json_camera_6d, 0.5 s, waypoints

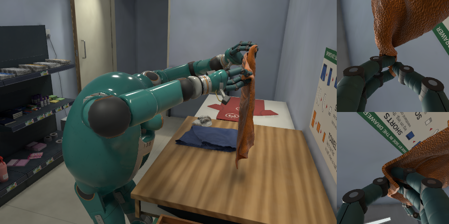R 261 -121 901, 93 -22 29, -12 56 82, 0, tips 0 -5 146, 12 5 147, -12 5 147. L 326 -242 1043, 43 -9 -90, 79 53 32, 0, tips 0 7 147, 12 -5 147, -12 -3 145. Base. Camera 1476, 3 -94 -33
{"right": {"position": [0.261, -0.121, 0.901], "rotation": [0.344, 0.796, -0.497, -0.118, 0.562, 0.819], "gripper": 0.000, "thumb": [0.000, -0.005, 0.146], "index": [0.012, 0.005, 0.147], "middle": [-0.012, 0.005, 0.147]}, "left": {"position": [0.326, -0.242, 1.043], "rotation": [-0.442, 0.845, -0.301, 0.787, 0.526, 0.321], "gripper": 0.000, "thumb": [0.000, 0.007, 0.147], "index": [0.012, -0.005, 0.147], "middle": [-0.012, -0.003, 0.145]}, "base": [0.000, 0.000, 0.000]}

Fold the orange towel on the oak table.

{"right": {"position": [0.254, -0.137, 0.888], "rotation": [0.384, 0.670, -0.635, -0.090, 0.711, 0.697], "gripper": 0.000, "thumb": [0.000, 0.022, 0.129], "index": [0.012, -0.017, 0.135], "middle": [-0.012, -0.014, 0.136]}, "left": {"position": [0.318, -0.241, 1.050], "rotation": [-0.630, 0.682, -0.371, 0.562, 0.730, 0.388], "gripper": 0.000, "thumb": [0.000, -0.022, 0.129], "index": [0.012, 0.016, 0.135], "middle": [-0.012, 0.013, 0.137]}, "base": [0.000, 0.000, 0.000]}
